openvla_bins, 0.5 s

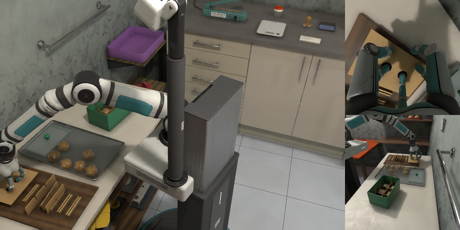R -708 278 1548, -27 70 66, 58 -43 69, 69, tips 0 -42 147, 41 -13 147, 25 34 146, -25 34 147, -40 -13 146. Base. Camera 1223, 0 -79 -62

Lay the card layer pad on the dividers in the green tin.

128 129 129 128 128 128 108 128 129 128 127 129 128 127 127 128 129 128 128 128 128 128 128 128 128
